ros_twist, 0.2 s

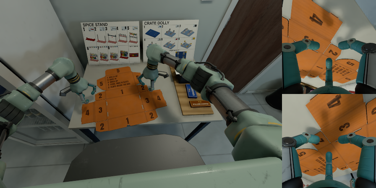R 594 -104 72, -9 10 -99, -60 79 13, 48, tips 0 -32 134, 28 16 134, -28 16 134. L 549 267 67, -6 -12 -99, 38 92 -13, 49, tips 0 32 134, 28 -16 133, -28 -16 133. Base. Head -6 54. Camera 102 -5 682, 58 -6 -81, -10 -99 0

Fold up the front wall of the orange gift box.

right_twist: {linear: {x: 0.051, y: 0.008, z: -0.114}, angular: {x: 0.05, y: 0.05, z: 0.00}}
right_gripper: {position: 0.049}
right_thumb: {thumb_x: 0.000, thumb_y: 0.000, thumb_z: 0.000}
right_index: {index_x: 0.000, index_y: 0.000, index_z: 0.000}
right_middle: {middle_x: 0.000, middle_y: 0.000, middle_z: 0.000}
left_twist: {linear: {x: 0.017, y: 0.027, z: -0.107}, angular: {x: -0.07, y: 0.02, z: 0.01}}
left_gripper: {position: 0.049}
left_thumb: {thumb_x: 0.000, thumb_y: 0.000, thumb_z: 0.000}
left_index: {index_x: 0.000, index_y: 0.000, index_z: 0.000}
left_middle: {middle_x: 0.000, middle_y: 0.000, middle_z: 0.000}
cmd_vel: {linear: {x: 0.000, y: 0.000}, angular: {z: 0.00}}
head: {pan: 0.00, tilt: 0.00}
